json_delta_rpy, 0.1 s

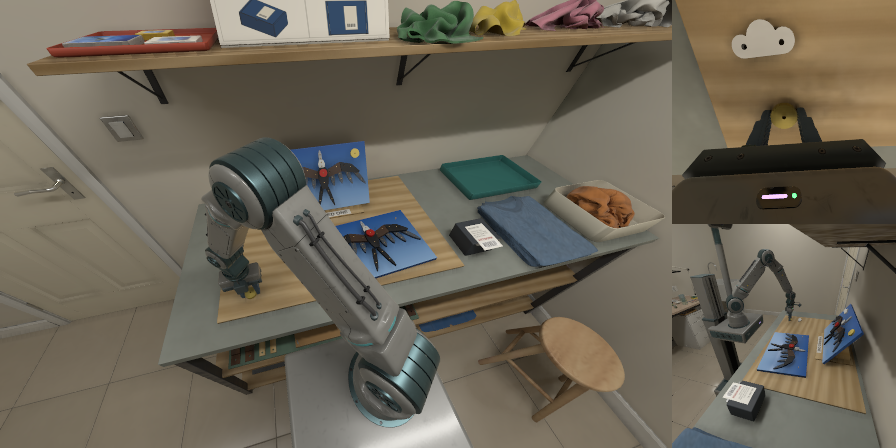R 398 318 854, -1 -1 -100, 4 -100 1, 37. Base. Head -14 47. Camera 1 131 1543, 66 -17 -73, -25 -97 0

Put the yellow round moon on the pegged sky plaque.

{"arm": {"position": {"x": 2.9, "y": -8.9, "z": 9.7}, "grip": 0.21}}
